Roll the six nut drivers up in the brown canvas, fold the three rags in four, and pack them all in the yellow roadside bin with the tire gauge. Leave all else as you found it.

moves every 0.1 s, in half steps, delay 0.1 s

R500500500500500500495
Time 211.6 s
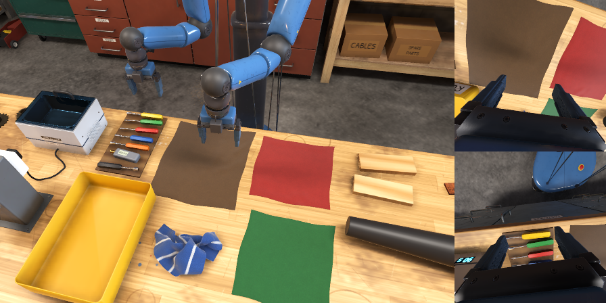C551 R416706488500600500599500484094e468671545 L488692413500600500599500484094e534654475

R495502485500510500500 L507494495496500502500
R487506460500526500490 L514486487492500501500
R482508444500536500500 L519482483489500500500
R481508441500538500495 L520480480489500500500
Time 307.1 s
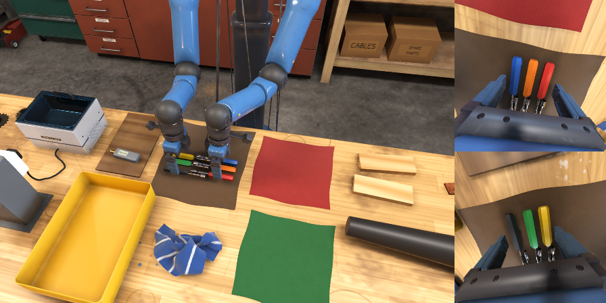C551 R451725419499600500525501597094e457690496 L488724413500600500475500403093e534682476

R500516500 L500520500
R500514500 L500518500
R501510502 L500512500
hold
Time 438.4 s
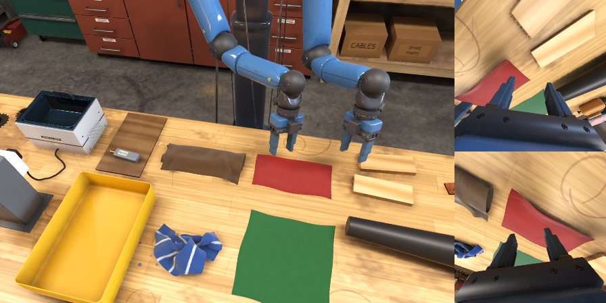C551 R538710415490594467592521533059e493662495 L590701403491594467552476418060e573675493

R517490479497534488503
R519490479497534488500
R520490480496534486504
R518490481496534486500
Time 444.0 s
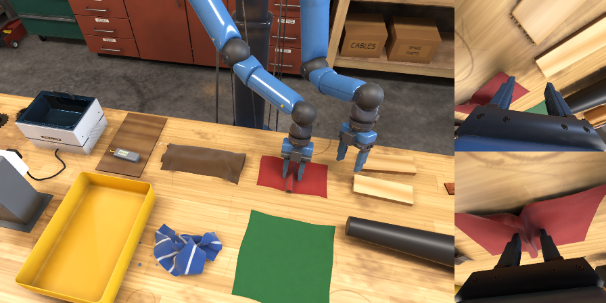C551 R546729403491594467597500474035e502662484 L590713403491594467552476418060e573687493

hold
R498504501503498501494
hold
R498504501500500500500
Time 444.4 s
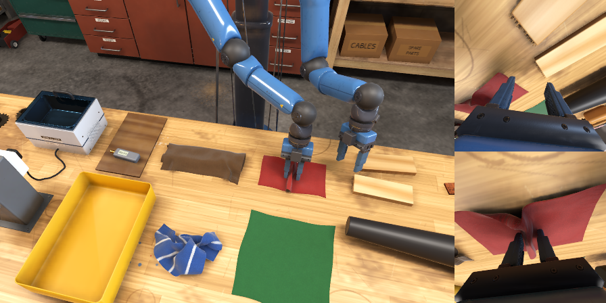C551 R547729403491594467597500475030e502661483 L590713403491594467552476418060e573687493

hold
R496504502500500500496
hold
hold
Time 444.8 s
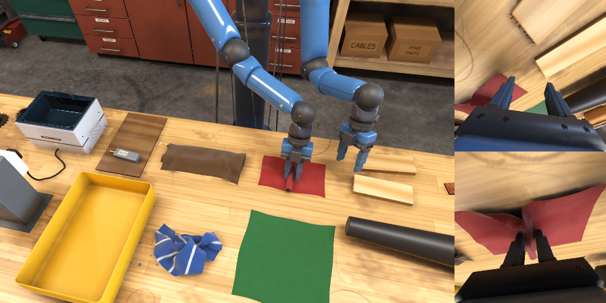C551 R546729403492594467597500475026e501662484 L590713403491594467552476418060e573687493

hold
R499504503501500502494
hold
hold
R498504501
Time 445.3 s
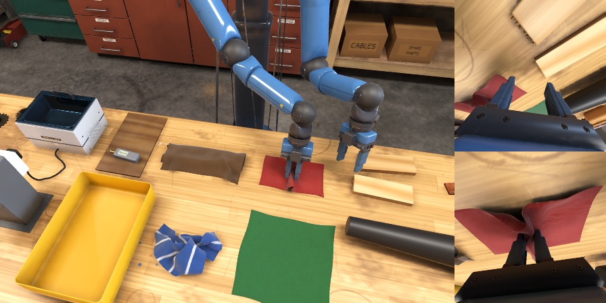C551 R546729403491594467597500475020e502662484 L590713403491594467552476418060e573687493

R498504501500500500495
hold
hold
hold
R498504501503500501492
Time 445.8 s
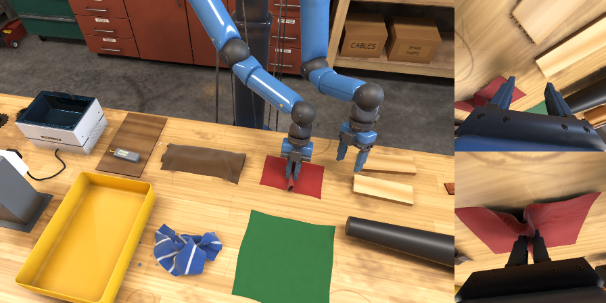C551 R546729403491594467597500475016e501662484 L590713403491594467552476418060e573687493

R498504501503500501492
R498504501500500500500
hold
hold
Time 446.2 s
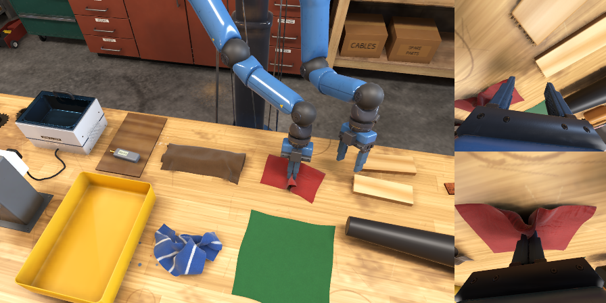C551 R546729403491594467597500475007e501662484 L590713403491594467552476418060e573687493

hold
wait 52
R499482503
R499460503
R500448500
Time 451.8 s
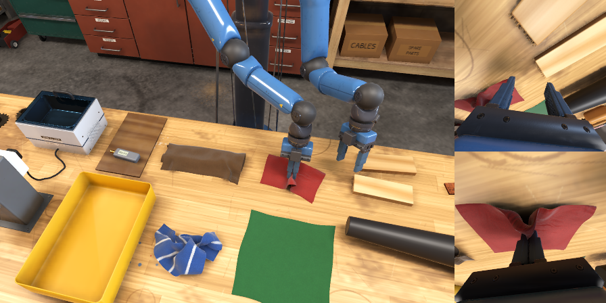C551 R546726403491594467597500475007e501663484 L590713403491594467552476418060e573687493

R500446500
R499452498
R497458499
R497462497
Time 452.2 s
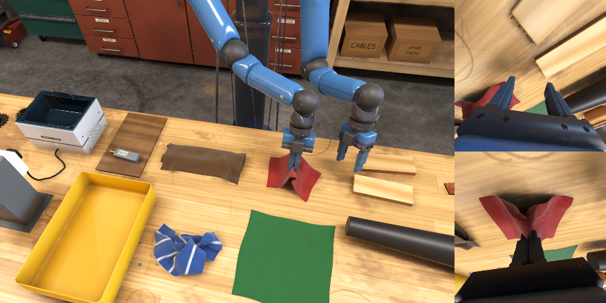C551 R546716403491594467597500475007e501663484 L590713403491594467552476418060e573687493

R497462497
R497462497
R494462496
R480466485
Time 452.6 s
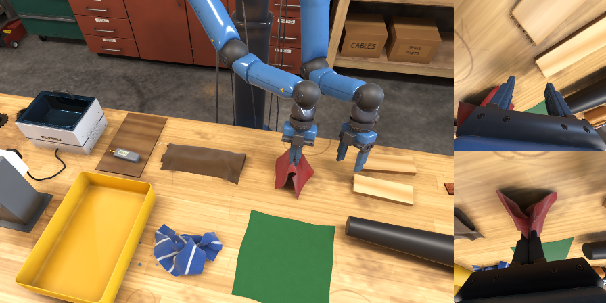C551 R545707402491594467597500475007e501662484 L590713403491594467552476418060e573687493

R466470471
R459472466
R458474464
R453484464
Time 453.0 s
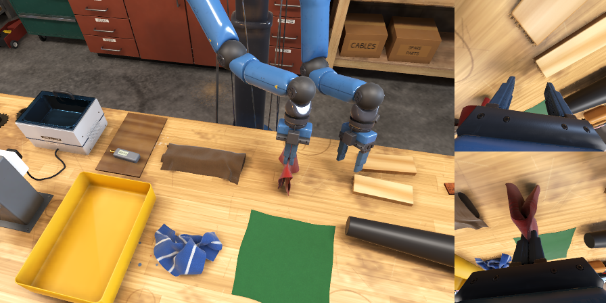C551 R538701396492594467597500475007e498661479 L590713403491594467552476418060e573687493

R449494463
R447498464
R447500464
R445500465
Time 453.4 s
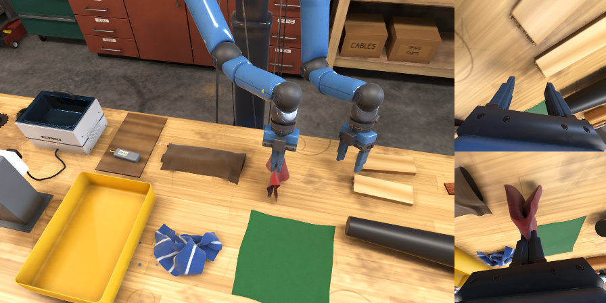C551 R527699388491594467597500475007e492660475 L590713403491594467552476418060e573687493

R445500465
R447500464
R447498464
R447498464
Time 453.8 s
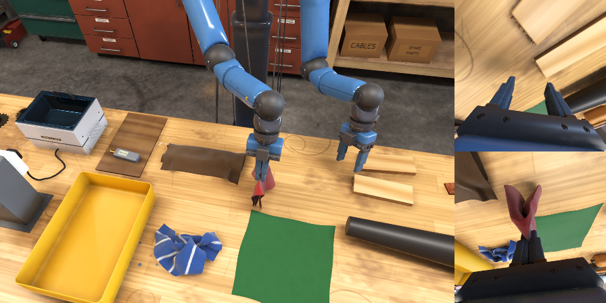C551 R515700381491594467597500475007e487658471 L590713403491594467552476418060e573687493

R451500467
R470500481
hold
hold
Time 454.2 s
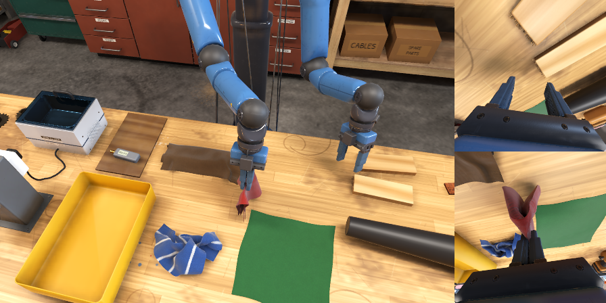C551 R506700375492594467597500475007e484657469 L590713403492594467552476418060e573687493

hold
hold
hold
hold
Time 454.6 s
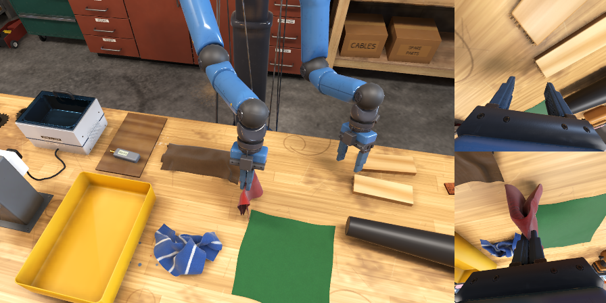C551 R507699375491594467597500475007e484657469 L590713403491594467552476418060e573687493

hold
hold
R500498500
hold
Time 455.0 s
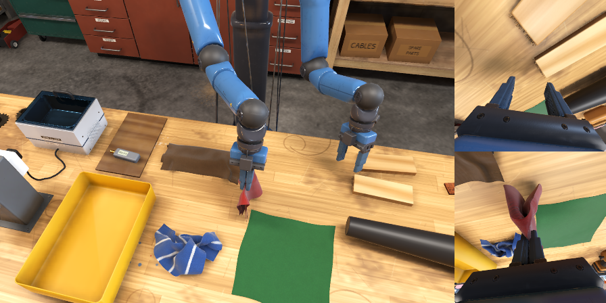C551 R507699375491594467597500475007e484657469 L590713403491594467552476418060e573687493

hold
hold
hold
hold
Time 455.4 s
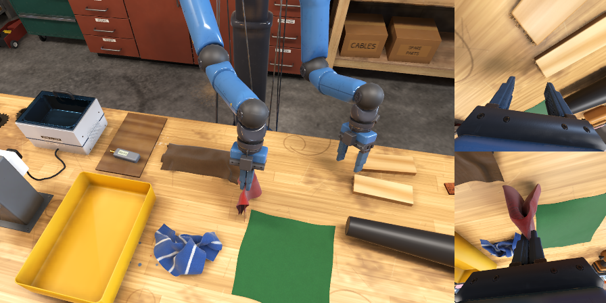C551 R507699375491594467597500475007e484656469 L590713403491594467552476418060e573687493

hold
hold
hold
hold
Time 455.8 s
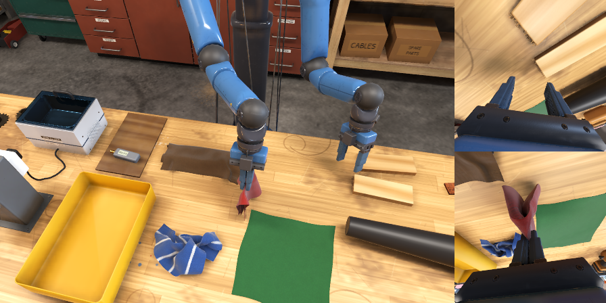C551 R507699375491594467597500475007e484656469 L590713403491594467552476418060e573687493

hold
hold
hold
hold
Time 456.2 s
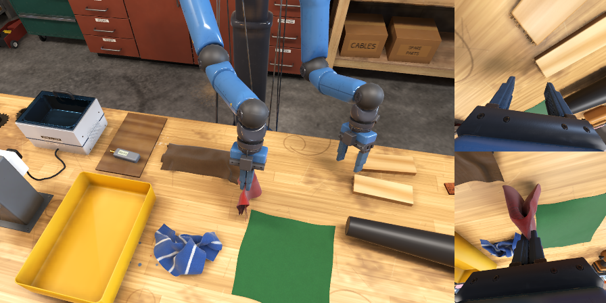C551 R507699375491594467597500475007e484656469 L590713403491594467552476418060e573687493

hold
R491516504499500494500
R481530506498500490500
R473530508497500488500
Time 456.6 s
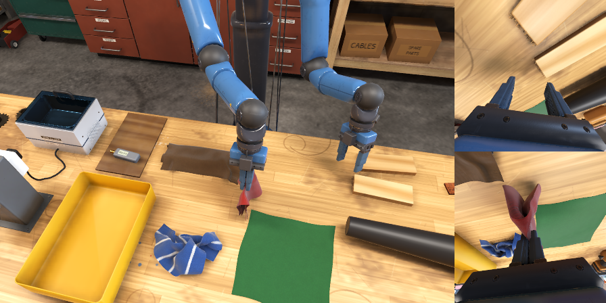C551 R505702376494594467597497475007e482659470 L590713403491594467552476418060e573687493

R468520507496500486500
R465516509496500486500
R466514508496500486500
R471514508497500488500
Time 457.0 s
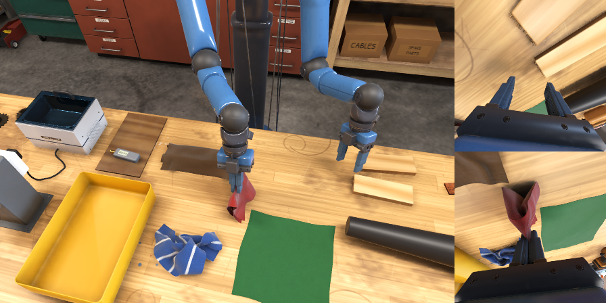C551 R498706377503593464596487475007e475666475 L590713403491594467552476418060e573687493

R473514508497500488500
R475512507498500490500
R475512507498500490500
R475510507498500490500
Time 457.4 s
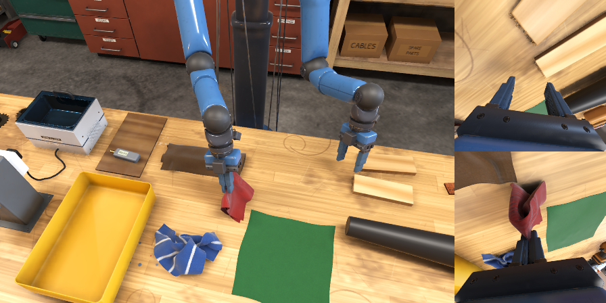C551 R492709379511592462595479476007e470670479 L590713403491594467552476418060e573687493

R475510507498500490500
R486506502
hold
hold
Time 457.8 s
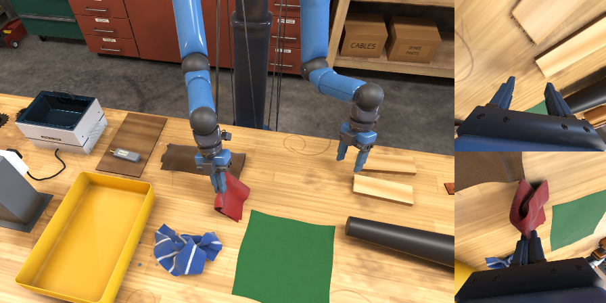C551 R488711380516591461593473476007e467672481 L590713403492594467552476418060e573687493

hold
R501498502
hold
hold
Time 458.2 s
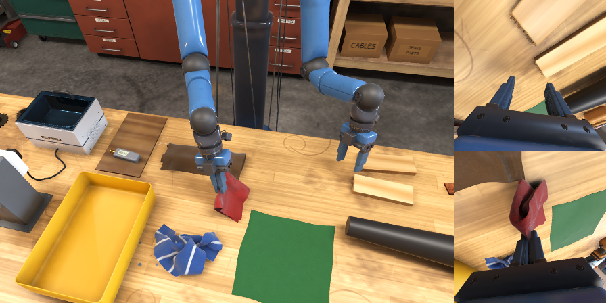C551 R488711380516591461593473476007e467672481 L590713403491594467552476418060e573687493

hold
hold
R488506503498500496500
R476512504499500492500
R469516505498500490500
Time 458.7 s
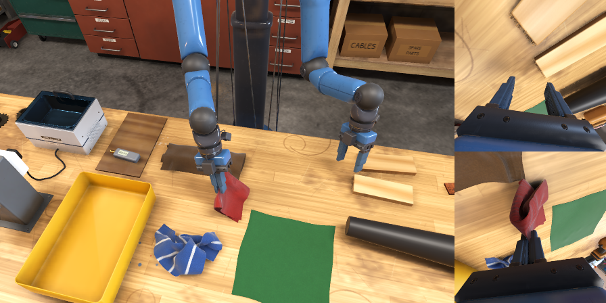C551 R487712380518590460593471476007e466673482 L590713403491594467552476418060e573687493

R470514507498500490500
R470514507498500490500
R472514506499500492500
R475518507499500492500
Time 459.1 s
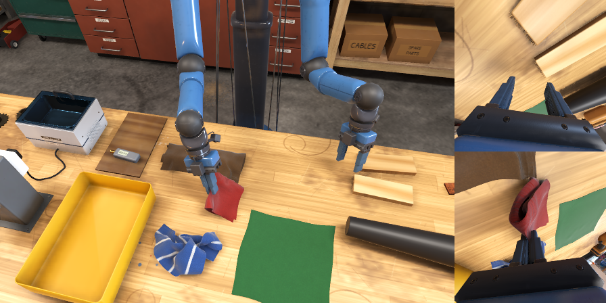C551 R480715381524588459590464477007e461676485 L590713403491594467552476418060e573687493

R476518506496500491500
R474518505496500491500
R474518505499500492500
R475516507499500492500
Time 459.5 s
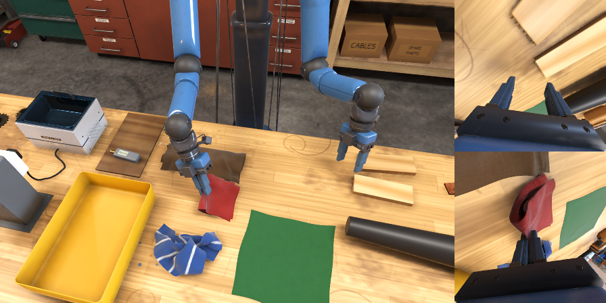C551 R475719383530585457588458478007e458677488 L590713403491594467552476418060e573687493

R475516507498500490500
R473518508498500490500
R470520507499500492500
R469520509499500492500
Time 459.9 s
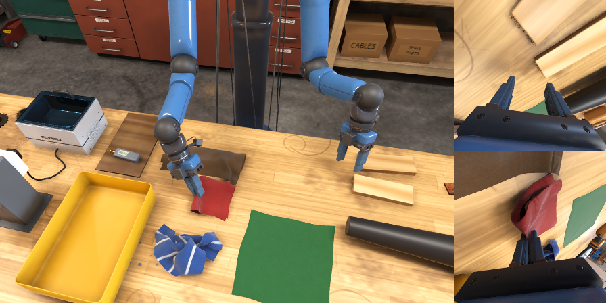C551 R469723384536582456585451478007e455679490 L590713403491594467552476418060e573687493

R471518508497500493500
R482512504
R495504502499500498500
R500498500
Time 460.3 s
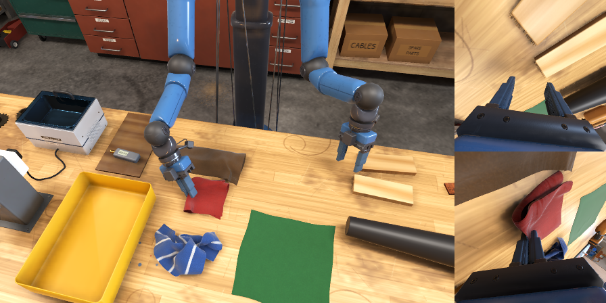C551 R464727385539580455583448479007e453679491 L590713403492594467552476418060e573687493

hold
hold
hold
R498498501502500504516
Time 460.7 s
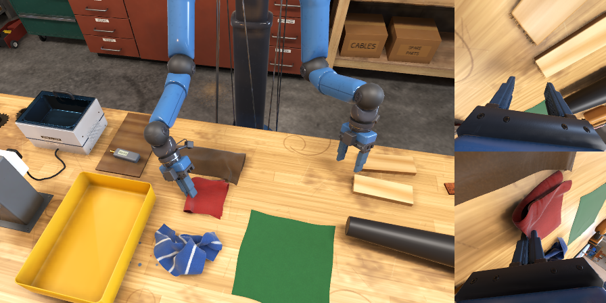C551 R464727385539580455582447479007e453679491 L590713403491594467552476418060e573687493

R496496502503500507500
hold
hold
hold
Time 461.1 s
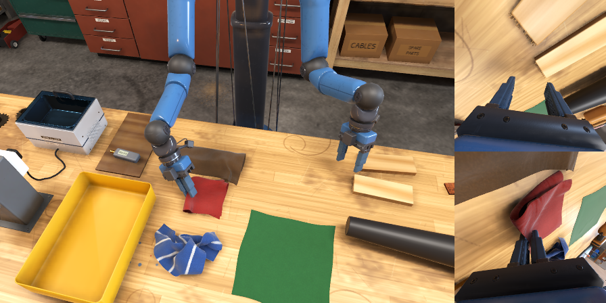C551 R464726385537582456584450478023e453679491 L590713403491594467552476418060e573687493

hold
hold
R496500502499500503500
R486500504502500510500
R476500506504500518500
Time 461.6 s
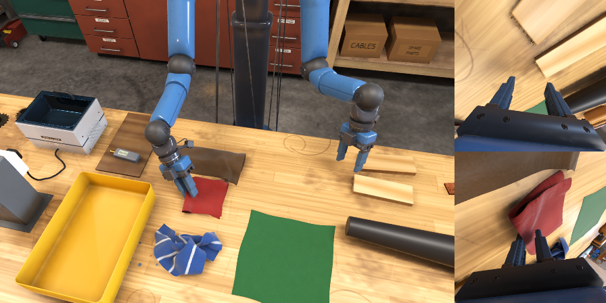C551 R462726386534583456586453478023e453679491 L590713403491594467552476418060e573687493

R470500507505500522500
R467502510505500522500
R463500510505500522500
R459494511506500524509
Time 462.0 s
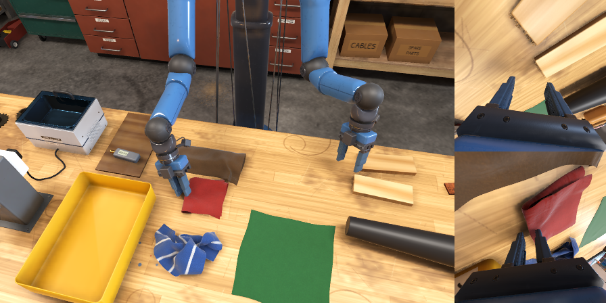C551 R455727388520589460592469477023e453679491 L590713403491594467552476418060e573687493

R472466515508502527500
R491442519507502532518
R503430521508500534500
R504432520507500532500
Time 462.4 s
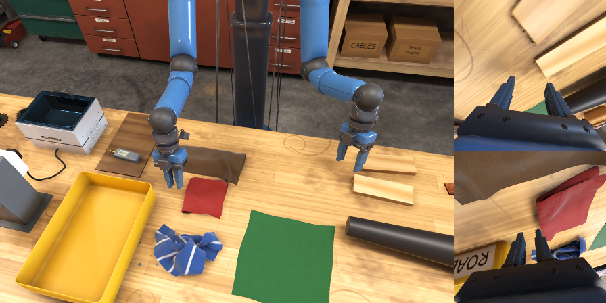C551 R451716392499594465596492475034e457679490 L590713403492594467552476418060e573687493

R503456512504500520500
R502484504
hold
hold
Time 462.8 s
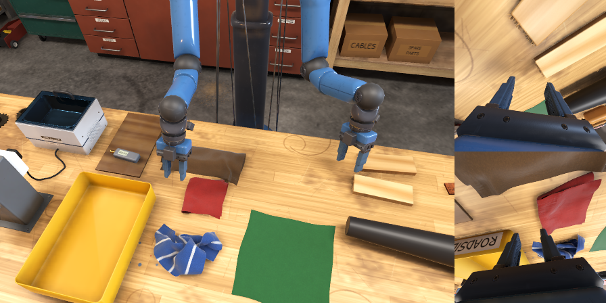C551 R452710393491594467597501475041e458678489 L590713403491594467552476418060e573687493

hold
hold
hold
hold
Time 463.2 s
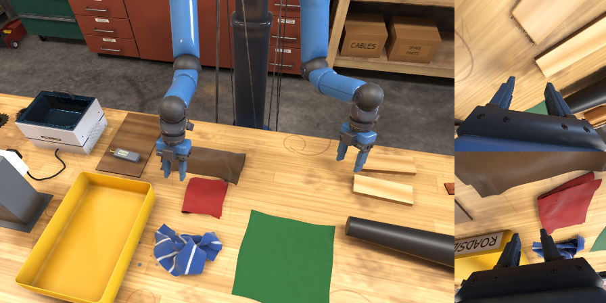C551 R452711393491594467597501475041e458678489 L590713403491594467552476418060e573687493

hold
R500500500
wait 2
R516498506502484504500 L473496483500486504507
R529496511506470508500 L443492466500472511515
R532498512507464510500 L431490458501468513500
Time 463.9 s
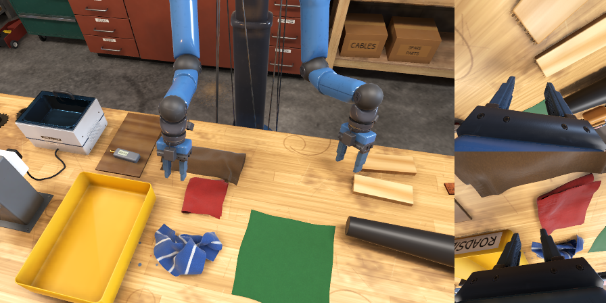C551 R454710394492594467598503483041e459679489 L586713400492594467558478422060e572687491

R532498512506464508503 L430490459501468513522
R532498512504464509500 L430490459499468513500
R532494512504464509500 L431488458499468513508
R532496514506464508500 L432490460501468513500
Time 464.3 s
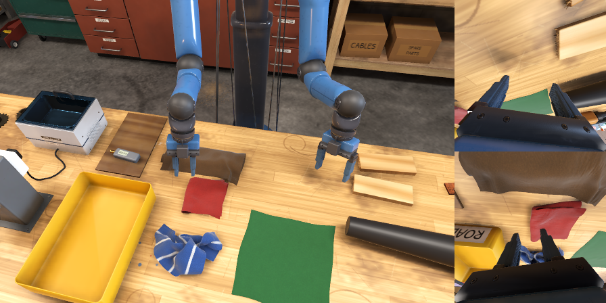C551 R461710396493595469599510510041e462679491 L570711391491593465577485439089e568685485

R532496512506464508500 L436492458501470513500
R532496512504464509500 L440502448499474512500
R532496512504466509500 L446512436496478511500
R532498512507466510500 L447516429496478511500
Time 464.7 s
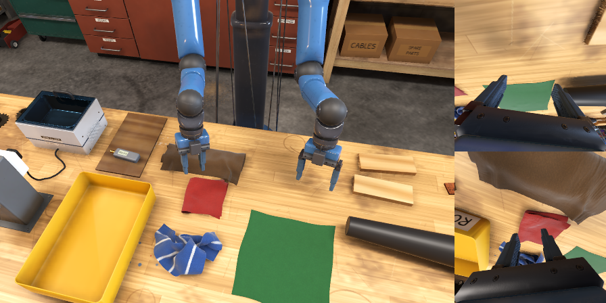C551 R468709399495596471591516537044e464679491 L556711380491593463590492457090e564681477

R532498512507464510503 L447516429498478510500
R532496512506464508500 L448518431498480510500
R532496512504464509504 L452516436496482511500
R532496514504464509500 L472508460496488506500
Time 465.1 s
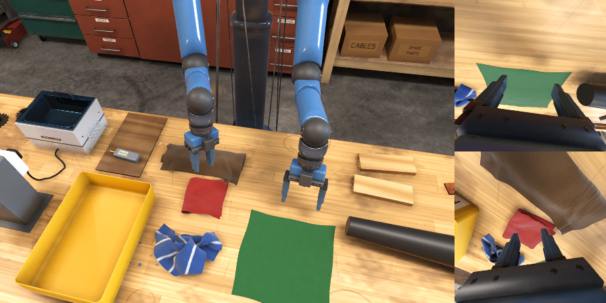C551 R475708402496596474577520561044e467679491 L544715365490591460596499472090e559674466

R532496514506464508505 L491502489499496503500
R532496514506466508500
R532496514504466509500
R530496513504464509500
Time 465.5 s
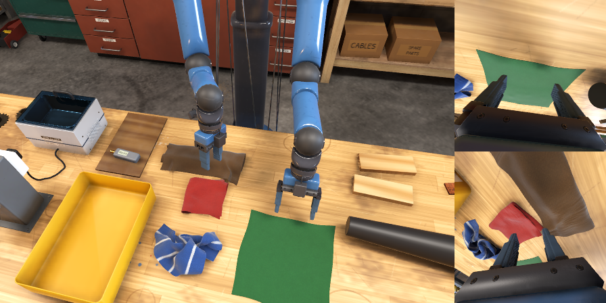C551 R482708404496597477556522580049e469679491 L542715362489591459597500475090e558673464

R530496513506464508500
R531496510506464508500
R529496511504468509500
R517496508502480505500 L500498500
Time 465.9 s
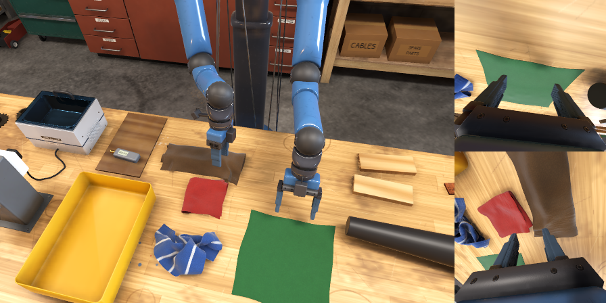C551 R489707407495598479530522593049e472679491 L542716362489591459597500475090e559673465

R506498504
hold
L500500500
hold
